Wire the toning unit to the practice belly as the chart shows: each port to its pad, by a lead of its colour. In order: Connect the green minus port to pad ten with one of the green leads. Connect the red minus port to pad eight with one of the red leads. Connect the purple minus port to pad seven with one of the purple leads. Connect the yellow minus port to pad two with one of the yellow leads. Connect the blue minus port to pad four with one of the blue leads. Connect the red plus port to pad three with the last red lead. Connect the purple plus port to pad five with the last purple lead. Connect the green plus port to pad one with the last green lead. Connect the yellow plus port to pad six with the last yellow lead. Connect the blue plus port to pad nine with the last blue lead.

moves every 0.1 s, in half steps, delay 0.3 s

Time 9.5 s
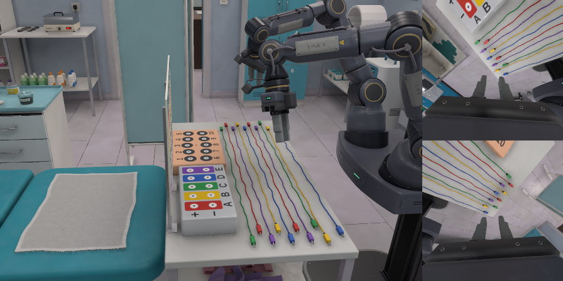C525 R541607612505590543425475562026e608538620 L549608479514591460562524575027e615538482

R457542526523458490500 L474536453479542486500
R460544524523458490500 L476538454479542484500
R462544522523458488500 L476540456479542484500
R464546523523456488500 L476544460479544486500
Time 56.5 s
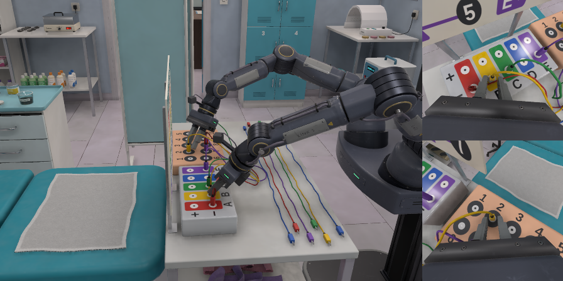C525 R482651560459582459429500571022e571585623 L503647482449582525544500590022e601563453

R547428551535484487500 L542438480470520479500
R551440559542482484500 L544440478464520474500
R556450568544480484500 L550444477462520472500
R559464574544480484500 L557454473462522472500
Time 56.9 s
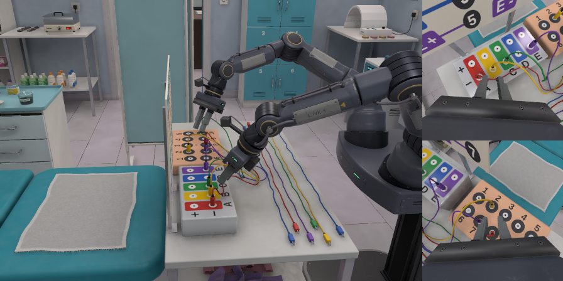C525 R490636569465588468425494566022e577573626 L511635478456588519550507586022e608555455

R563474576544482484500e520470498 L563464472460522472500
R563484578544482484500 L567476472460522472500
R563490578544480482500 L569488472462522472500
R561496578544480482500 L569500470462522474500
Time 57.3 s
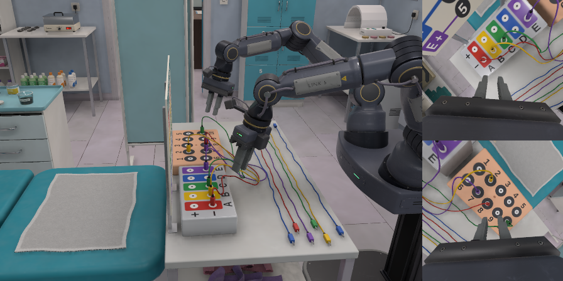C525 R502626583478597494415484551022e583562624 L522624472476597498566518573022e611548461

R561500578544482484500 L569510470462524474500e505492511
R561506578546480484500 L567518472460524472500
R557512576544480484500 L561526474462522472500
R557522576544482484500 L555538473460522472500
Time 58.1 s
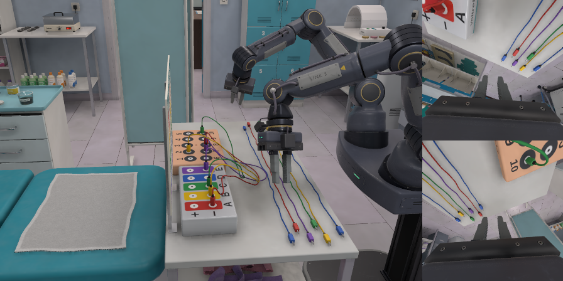C525 R527629617494586551402485513022e593552625 L548629460504585447592517534022e613543469

R528560543535484487500 L517556486468518477500
R519560532527488491500 L511552489475514484500
R514560525519494494500 L509550491485510491500
R508552517510498497500 L505542492492504495500
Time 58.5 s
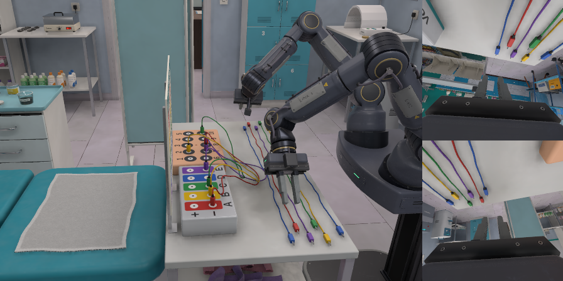C525 R535640630493566574400495495022e591554625 L555642456508566425599506516022e603549474

R505540511 L505532494
R504524504 L502518496500500500500
L502506498
hold
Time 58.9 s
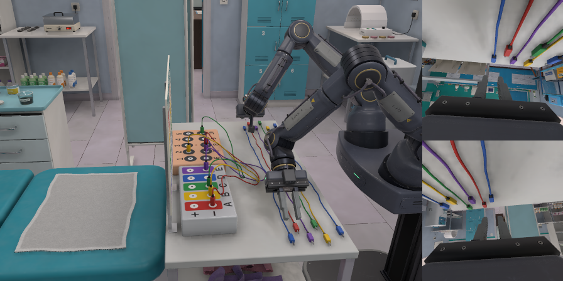C525 R537652635492557582400500491022e583561622 L556653454508557418600500510022e594556479

hold
R499516506500498500500 L503516492
R499532512e487526509 L503532486
R499538512 L503540488
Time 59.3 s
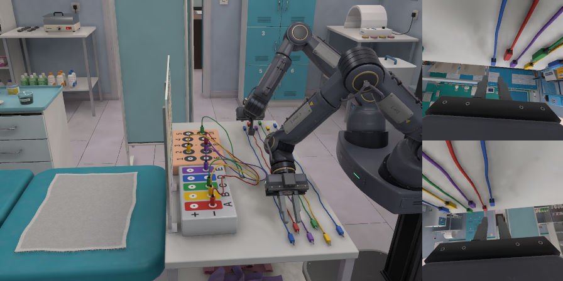C525 R538654635492557582400500491022e582563622 L556654454508557418600500510022e593558479

R499536506 L503538494
R500526502 L502528496
R502518500 L502518498
R502508500
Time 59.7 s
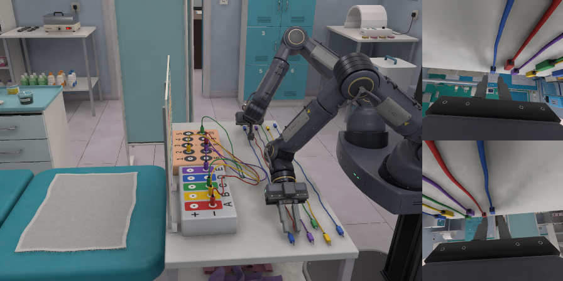C525 R537661637492557582400500490022e580567623 L556661452508557419600500510022e590562478

hold
hold
R502498498500500500478 L502500500500500500478
hold
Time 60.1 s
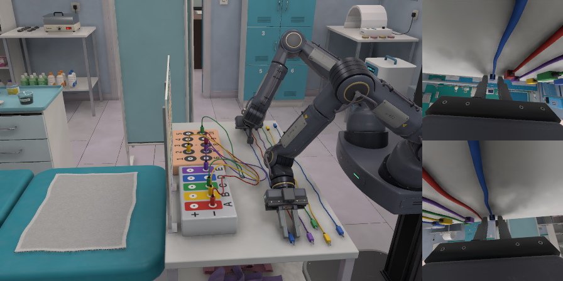C525 R537665637492557582401500490022e578570623 L556664452508557419600500510022e588565479

hold
hold
hold
hold
hold
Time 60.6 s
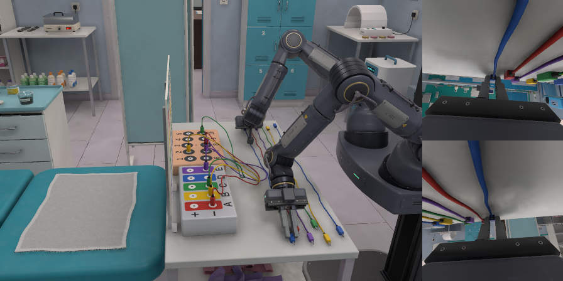C525 R537665637492557582401500490011e578570623 L556665452508557418600500510011e588565479

hold
R501474490498500500500 L499474510e509488495
R498448478496502502500 L494448522504498502500
R489430469487508507500 L487430531513494507500
R479426464477514512500 L478426536523488514500
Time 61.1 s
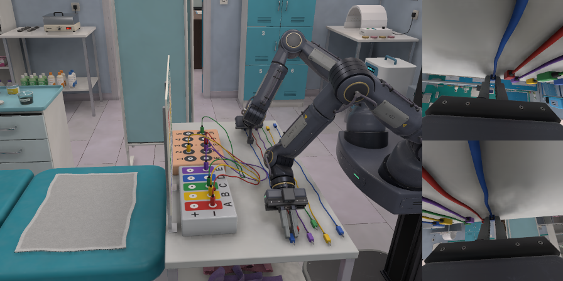C525 R537664637492557582400500490011e578570623 L556664452508557418600500510011e588565479

R468426459466518515500 L470426541530484519500
R458428456460522518500e532472519 L460426544536482522500
R450436455458524520500e520486518 L453432546540482522500
R444442454458524520500e511494513 L449436547540482522500
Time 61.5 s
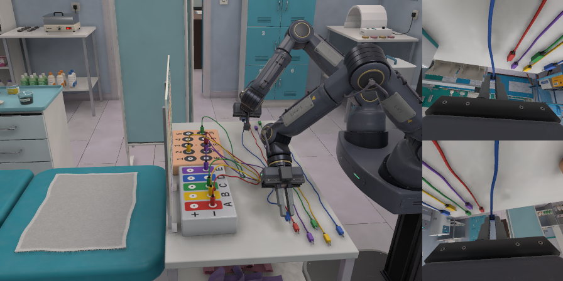C525 R533649630494567574400493498011e584561623 L552649459508568427598506516011e595556477

R438446454458522520500 L443440547540482524500
R434452455458522520500 L441446549540482524500
R430456453458524520500 L437452550540482524500
R428460451458524520500 L433454552540480524500
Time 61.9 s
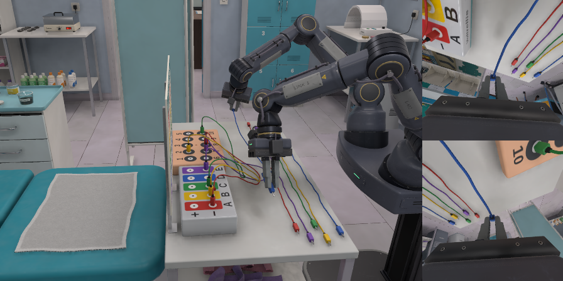C525 R522636620494586551404481519011e589557626 L541635469504587451593514533011e604549472

R429468449458524520500 L431460554540480524500
R427472449458524520500 L431466554540482524500
R427478449458522520500 L429474553540482524500
R423484444458524522500 L426482555542482524500
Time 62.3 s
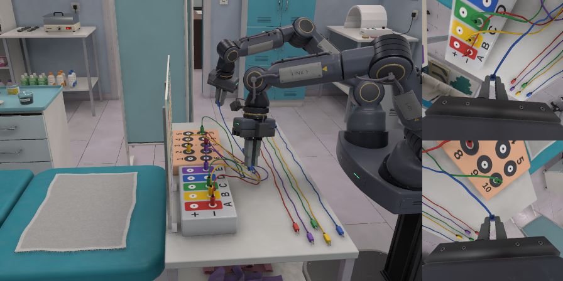C525 R506627609487596523412478543011e586559626 L527624481493597478584518551011e604549470

R425496445458524522500e468546495 L426494557540482524500
R427508445458524522500 L426506557540482524500
R430528451458524520500 L431526554540482524500
R436546454458522520500 L439546548540482524500
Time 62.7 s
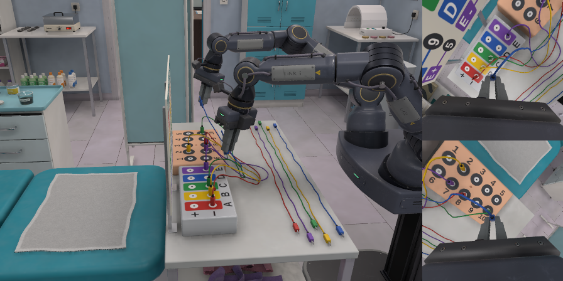C525 R489623598474597496425483564011e580566624 L510620493477597506574514566011e601553469

R457570466466518519500 L458568536532484519500
R480582476475514514500 L481582526525488514500
R507576489485508507500 L506578517513494509500e493532473
R526560497 L525562508
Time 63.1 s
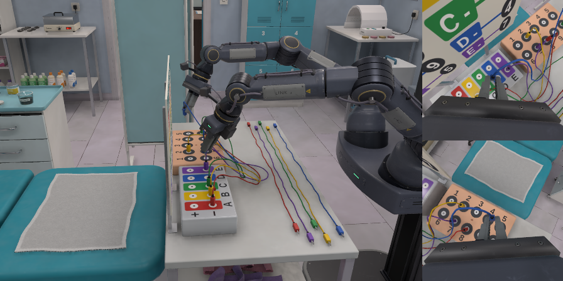C525 R474631588458587473439496579011e575577625 L496627504459587528562504578011e595561466

R532540501 L532540505
R526520502500500500500 L526522502500500500500
R516508502 L516510502
hold
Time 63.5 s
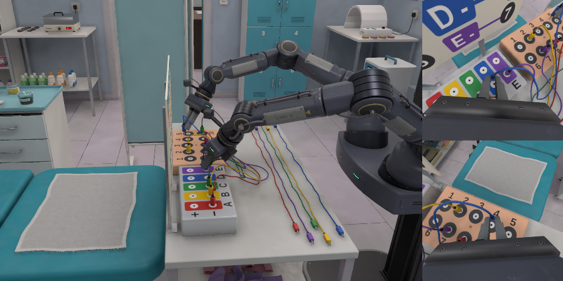C525 R476646585453582467443500582011e575582631 L497642507453582534559500581011e594566461

hold
hold
hold
hold
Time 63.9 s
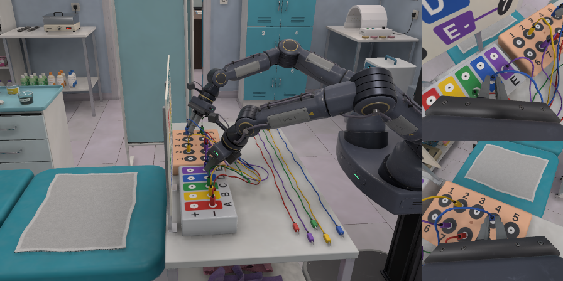C525 R478647586453582467444500583011e577581633 L500644507453582533559500581011e595566461

hold
hold
hold
hold
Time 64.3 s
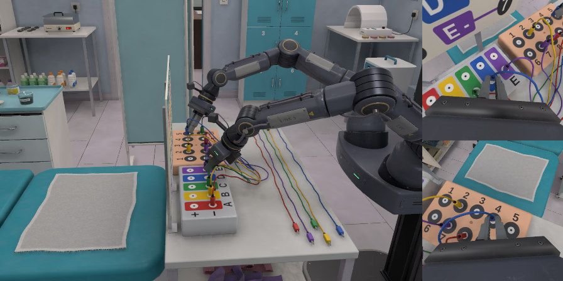C525 R478647586453582467443500582011e577581633 L500644507453582534559500581011e595566461

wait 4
R502504500 L502504498
R502510498 L502510498
R502512500 L502512498
R504510500 L502510498
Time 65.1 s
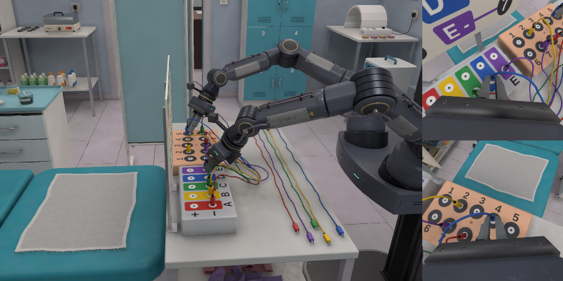C525 R478647586453582467443500582011e577581633 L500644507453582534559500581011e595566461

R504510500 L502510498
R504510500 L502512500
R504508500 L504510500
R502508500
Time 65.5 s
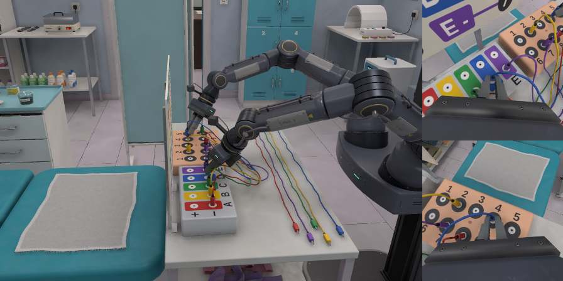C525 R478650586453582467443500582011e577582633 L500646507453582533559500581011e594567460

hold
hold
hold
R502512500 L504512500
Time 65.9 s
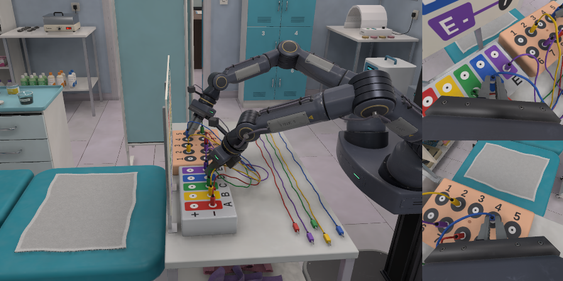C525 R478651586453582467443500582011e576583634 L499647507452581534558501581011e594567460

R502522498 L504522500
R502528500 L504528500
R504532500 L504532498
L504530498
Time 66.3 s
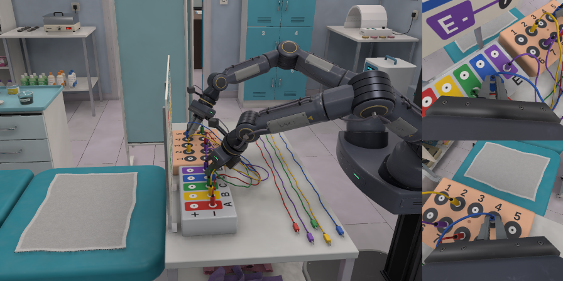C525 R478651586453582467443500582011e576583634 L499648507453581534558501581011e594567460

R504524500502500496500
hold
hold
R502512500 L504512500
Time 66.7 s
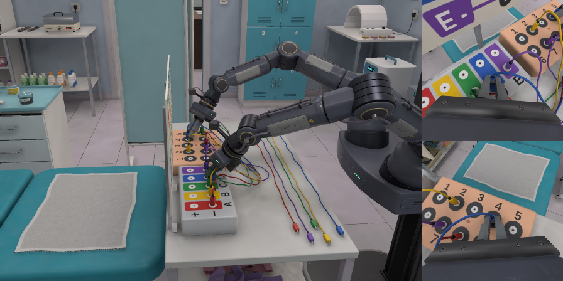C525 R478653586451581467444500583011e576584634 L499649507451580534558501581011e593569460

R502500498 L502502500
R500498498e496506498 L502498500
R500496498 L502496500
hold
hold
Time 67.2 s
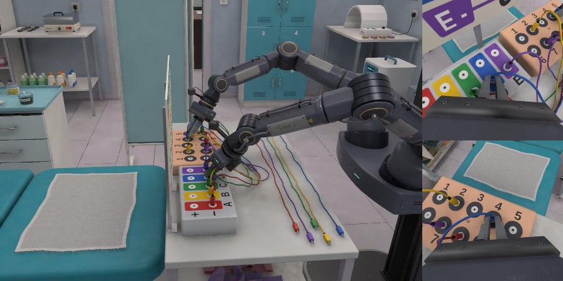C525 R478653586452582467443500582011e576584634 L499649507453581534559500581011e593569460

hold
hold
hold
R502494498500500502511 L502496500500500500511
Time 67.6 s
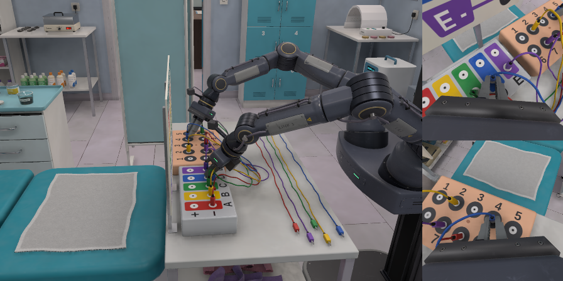C525 R478653586453582468443500582011e576584634 L499649507453582533559500581011e593568460

hold
hold
hold
R502500500
R502502500
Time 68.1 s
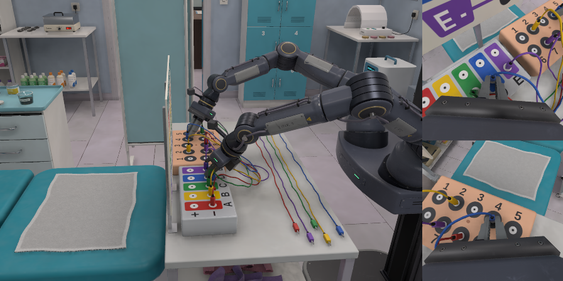C525 R478653586453582468443500582011e576584634 L499649507454582533559500581011e593568461

R510488505 L507490495
R521466512 L517470488
R534444521504498498500 L530450479496502498500
R543430530515492493500 L541436474487506493500
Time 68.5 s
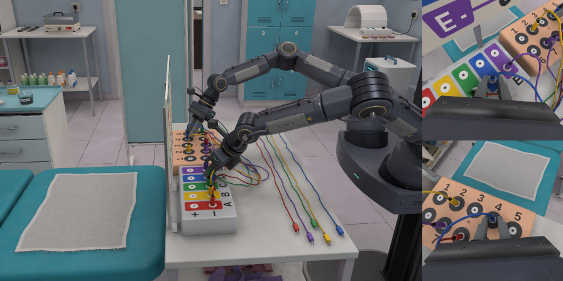C525 R478652586453582468443500582022e576584634 L499649507454582533559500581022e593568461

R549424535525486488500 L543430470477512488500
R553428539534480483500 L545434468468516481500
R556440546540478480500 L551442467464518476500
R563450552542476480500 L560446464460518476500
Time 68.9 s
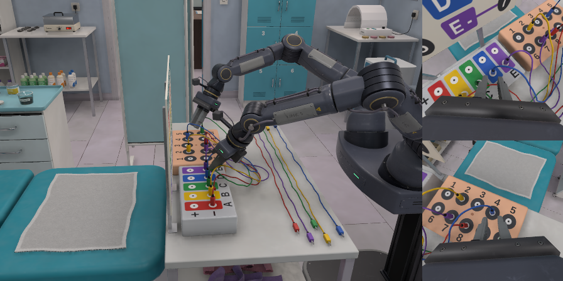C525 R484642590455584470441497581022e582575637 L505639503456584531560502580022e599560459

R569462557542476480500 L566458460460518478500
R571472561542476480500 L570472459460520476500
R570480563542476480500e520472496 L572484457460520476500
R571488561542478480500e522476498 L574492459458518476500
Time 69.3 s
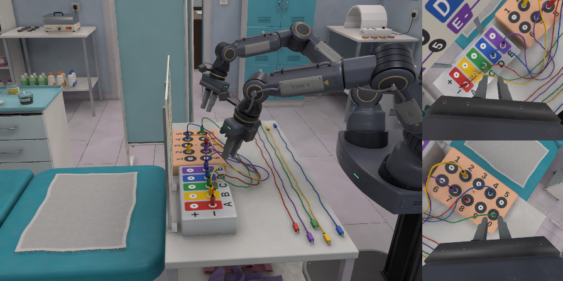C525 R496629600470595489429485568022e587564634 L515626496472595512570512570022e605552465

R572496561542478480500e522476496 L574500459458518476500
R570502563544476480500e522476496 L574508459460518476500
R567506561542476480500 L570516461460518478500
R569514561542476480500 L570524461460520476500
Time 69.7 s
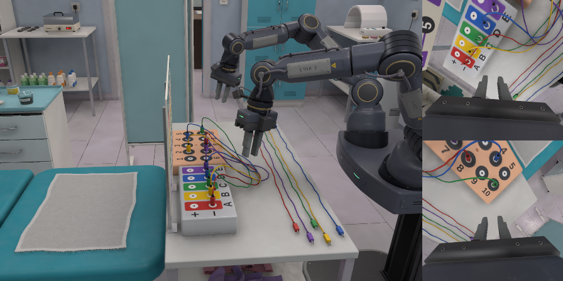C525 R511624613483597515416478549022e593556633 L530622487488598486582517555022e609546469

R565522558542478480500 L564530464462518476500
R563530558542478480500 L560540464460518478500
R555540554542478480500 L551550467460518478500e468516517
R547550551542478482500 L543556470462518478500
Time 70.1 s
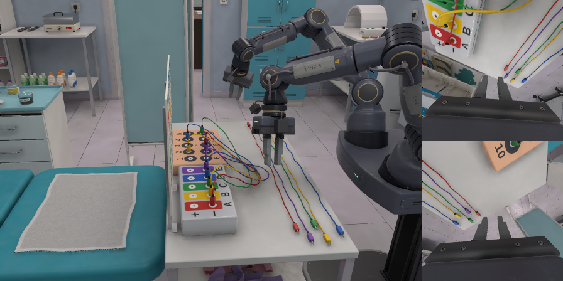C525 R525626626491590542406479526022e599551633 L545625478500591459591516537022e612543472

R540558544540478482500 L535560473464518478500
R531558535534480483500e462534498 L526560478466516481500
R522558526527486487500 L520558484473512485500
R514560519519492492500 L513556487485508491500
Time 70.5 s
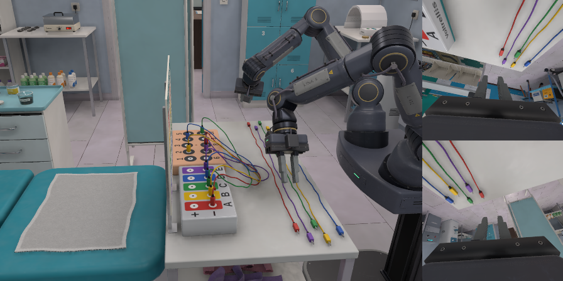C525 R537635638494573568401488504022e599550632 L556636471507574434597509520022e606546476

R509552513510494497500 L509548489492504495500
R505538509 L505536492
R504524504500500500500 L504522496
R502508500 L502506498500500500500
